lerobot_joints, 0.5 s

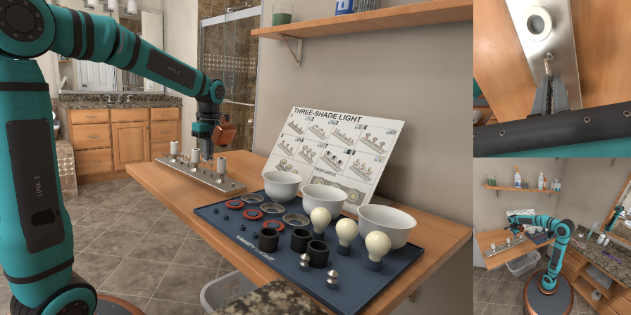R joints -39 -6 113 0 73 102, 466 333 892, 0 0 -100, 88 47 0, 5. Base. Camera 299 -630 1156, 26 93 -26, 96 -26 5
{"j1.pos": -39.4, "j2.pos": -5.8, "j3.pos": 113.0, "j4.pos": -0.1, "j5.pos": 72.8, "j6.pos": 101.6, "grip.pos": 5, "forward.pos": 0.0, "left.pos": 0.0, "turn_left.pos": 0.0}

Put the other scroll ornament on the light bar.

{"j1.pos": -39.4, "j2.pos": -5.2, "j3.pos": 114.4, "j4.pos": -0.1, "j5.pos": 70.9, "j6.pos": 102.0, "grip.pos": 0, "forward.pos": 0.0, "left.pos": 0.0, "turn_left.pos": 0.0}
